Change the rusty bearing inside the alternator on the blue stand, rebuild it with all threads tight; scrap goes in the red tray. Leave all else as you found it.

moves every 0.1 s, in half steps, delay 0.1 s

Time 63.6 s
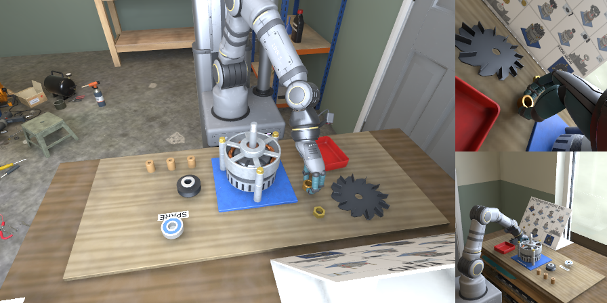C542 R547624363500600500514500401021t512520604i520553605m506554605e508538449

Rt500499500i500502500m500502500
Rt500498500i500502500m500503500
Rt500497500i500503500m500503500
Rt500493500i500509500m500508500
Rt501495500i500509500
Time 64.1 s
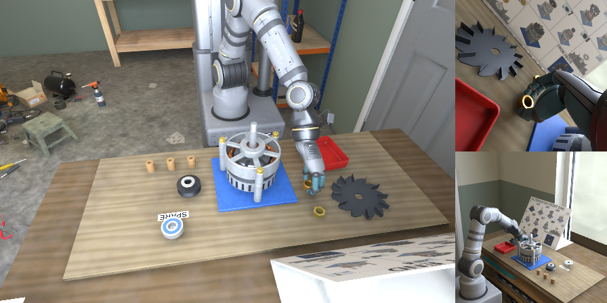C542 R547624363500600500513500401027t512517604i520556605m506558605e509538449

Rt501498500
Rm500503500
hold
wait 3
R500488500
R500470500
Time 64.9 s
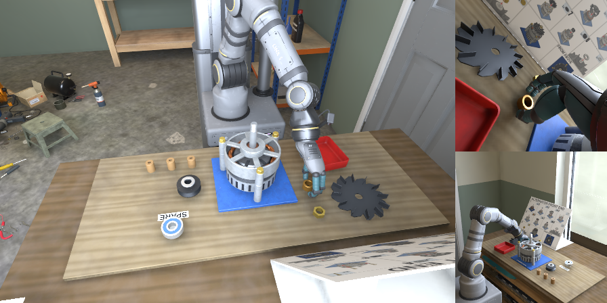C542 R547624363500600500513500401039t513514604i520565605m506565605e509538449

R500456500
R497450500
R499458498
R499474498
hold
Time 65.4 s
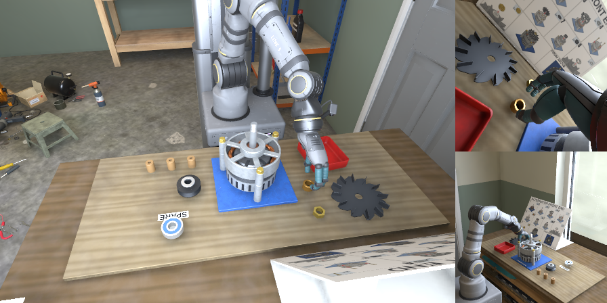C542 R547617363500600500513500401039t513514604i520565605m506565605e507537452

hold
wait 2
Rt500499501i499501501m500499500
Rt500494501i498507501m499492497
Rt500486501i496516501m498477482
Rt500480499i495520499m499475469
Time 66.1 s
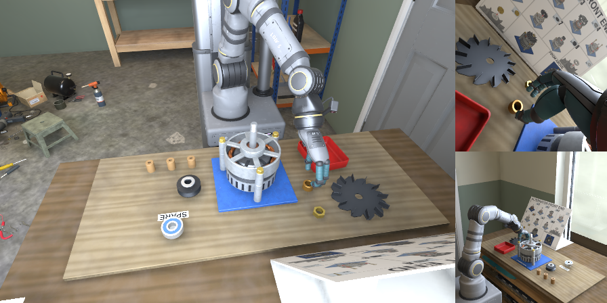C542 R547615363500600500513500401042t513510605i519569606m505560603e507537452

Rt500481498i494517498m501481467
Rt500488498m501492475
hold
hold
Rm500500498
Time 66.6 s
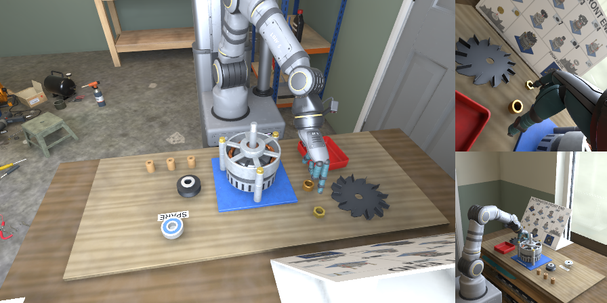C542 R547615363500600500513500401060t513490603i513587604m505536564e507537452

R498486501t500505501i500494501
R498464501t500511501i500489501
R495432504t500512501i500488500
R492404506500502500500t500513500
R485392513500504500500t500512500i500493499
